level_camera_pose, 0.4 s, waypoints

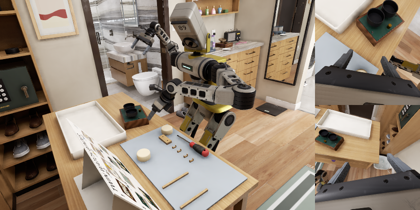R -159 253 1461, -63 67 -38, -72 -33 62, 110. L -56 486 913, -51 80 32, 54 1 84, 83. Base. Camera 1408, -4 43 90, 100 8 0
R460563615437567462428467562110 L486621478449580532554501584083 B500500500

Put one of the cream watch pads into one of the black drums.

R460563615437568462428467562110 L500625469453581534559500580083
